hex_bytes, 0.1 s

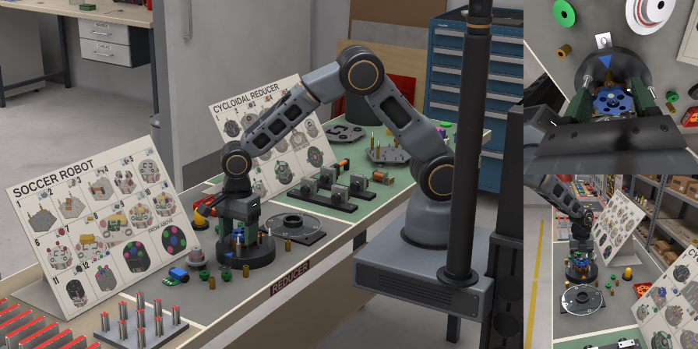R -67 831 1700, 1 100 0, -80 0 59, 61. Base. Camera 899, -1 37 93, 100 2 0

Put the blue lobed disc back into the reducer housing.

80080081A8008008006A2800800800
